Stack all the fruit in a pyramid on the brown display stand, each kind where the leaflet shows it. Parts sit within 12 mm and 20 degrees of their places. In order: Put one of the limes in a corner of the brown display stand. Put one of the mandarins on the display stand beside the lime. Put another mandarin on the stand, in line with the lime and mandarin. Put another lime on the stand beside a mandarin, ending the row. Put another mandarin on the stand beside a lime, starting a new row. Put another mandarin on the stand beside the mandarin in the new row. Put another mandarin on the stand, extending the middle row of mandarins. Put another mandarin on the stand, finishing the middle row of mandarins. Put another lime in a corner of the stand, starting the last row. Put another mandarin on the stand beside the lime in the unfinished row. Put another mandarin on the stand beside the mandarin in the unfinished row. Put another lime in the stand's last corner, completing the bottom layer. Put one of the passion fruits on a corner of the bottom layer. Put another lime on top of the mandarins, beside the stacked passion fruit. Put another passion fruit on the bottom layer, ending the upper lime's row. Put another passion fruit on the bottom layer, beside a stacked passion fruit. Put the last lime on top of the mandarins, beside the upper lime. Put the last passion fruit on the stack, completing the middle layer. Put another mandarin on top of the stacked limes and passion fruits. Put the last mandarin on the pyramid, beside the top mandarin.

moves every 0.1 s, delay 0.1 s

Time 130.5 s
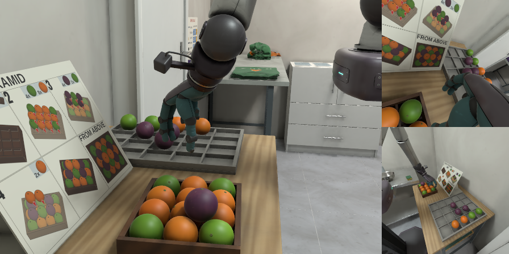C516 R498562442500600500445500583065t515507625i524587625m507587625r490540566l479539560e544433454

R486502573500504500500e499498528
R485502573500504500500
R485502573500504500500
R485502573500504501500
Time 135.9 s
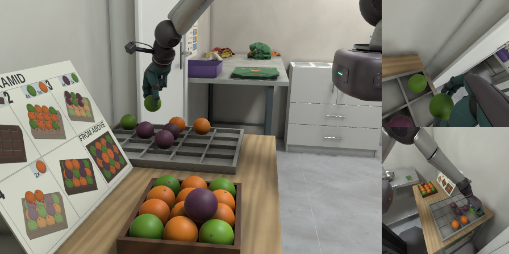C516 R474565555500600499463500593047t515516624i524578626m507578625r490542556l478542551e545449510

R518496434501497500500e495475457
R519496428500496500500e497476456
R520496426500496499500e499478457
R520497425500496499500
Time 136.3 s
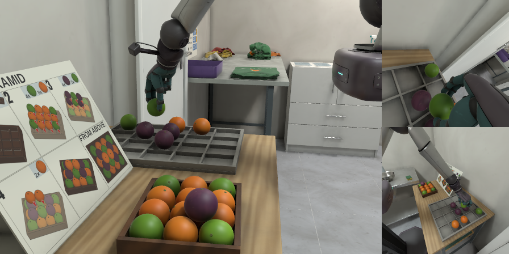C516 R479564535499600500460499592047t515516624i524578626m507578625r490543556l478542551e543441498

R520497425500496499500
R520497425499496500500
R521497426499495500500
R521497426499495500500
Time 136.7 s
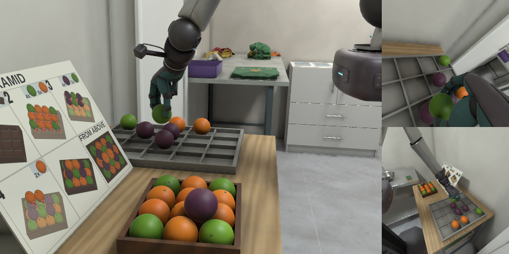C516 R485563511500600500456500590047t515516624i524578626m507578625r490543556l478542551e543435485

R521496426500495500500
R520497426500495500500
R520496426500495500500
R520497426500495499500
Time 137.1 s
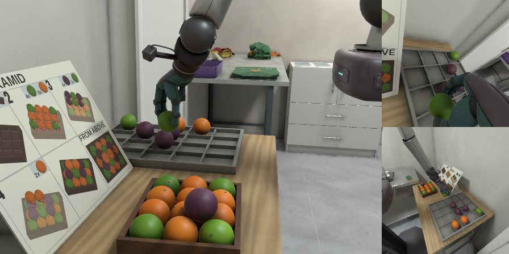C516 R491562487500600500451500587047t515516624i524578626m507578625r490543556l478542551e545432474

R520497426500495499500
R520497426499496500500
R520497426499496500500
R521496426500496500500e503502465
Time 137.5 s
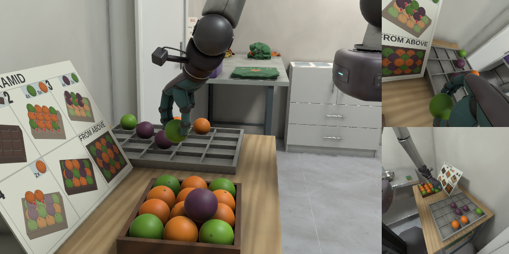C516 R496562463500600500447500585047t515516624i524578626m507578625r490543556l478542551e546431464

R520496426500495500500e503503464
R520496426500495500500
R520497426499496500500
R520499427499496500500
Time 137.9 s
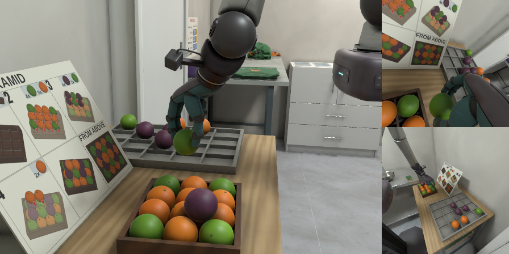C516 R502560439500600500442499582047t515516624i524578626m507578625r490543556l478542551e547431453

R520503429
R519508435500497500500
R515517448
R511525465500498500500
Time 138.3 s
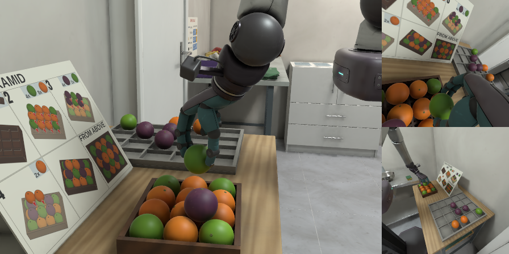C516 R507561420500600500440500580047t515516624i524578626m507578625r490543556l478542551e546435442

R506528482
R503525493
R502518498t500506500i499497500m500497500
R501511500t500499500i500499500m500499500
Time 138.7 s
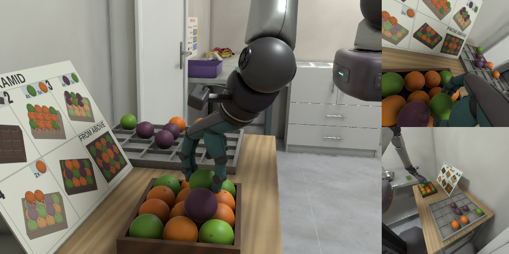C516 R510570410500600500439500579047t515516624i524578626m507578625r490543556l478542551e543443435

Rt500498500i500502500m500502500
Rt500496500i500504500m500504500
Rt500496500i500505500m500505500
Ri500504500m500503500r500500501
